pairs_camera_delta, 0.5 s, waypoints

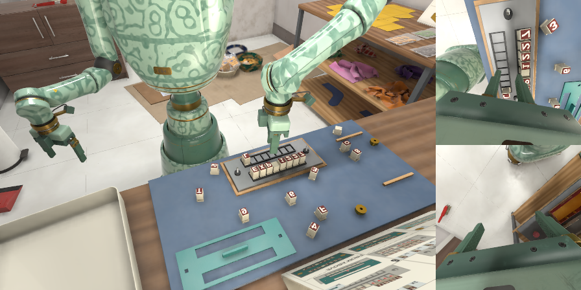R -504 36 850, 5 73 69, 97 11 -19, 110. L 154 -2 719, 5 73 68, 0 68 -73, 32. Base. Camera 585, -5 -73 -69

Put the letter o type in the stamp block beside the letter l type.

R: position x=+0 y=+0 z=+0 | L: position x=+127 y=-18 z=+12 rotation rx=+2.2 ry=+25.6 rz=+24.1 | base forward=+0 left=+0 turn_left=+0.0
